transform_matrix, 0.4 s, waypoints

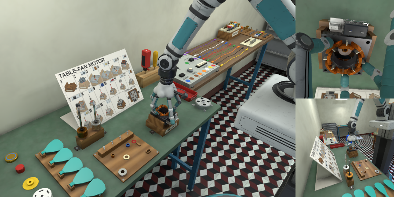R 518 105 102, 0 0 -100, 75 66 -1, 72, tips 0 -45 146, 108 -35 133, 26 35 147, -26 36 147, -112 -37 130. Base. Camera 4 819 761, 54 -62 -57, -74 -68 4
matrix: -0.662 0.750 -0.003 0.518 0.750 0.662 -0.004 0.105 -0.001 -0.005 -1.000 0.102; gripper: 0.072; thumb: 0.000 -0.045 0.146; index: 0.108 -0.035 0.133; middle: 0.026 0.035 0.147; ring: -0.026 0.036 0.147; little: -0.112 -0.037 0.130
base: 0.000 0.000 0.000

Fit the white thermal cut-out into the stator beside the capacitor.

gripper: 0.054; thumb: 0.000 -0.020 0.137; index: 0.103 -0.034 0.138; middle: 0.012 0.017 0.139; ring: -0.012 0.016 0.139; little: -0.105 -0.034 0.136
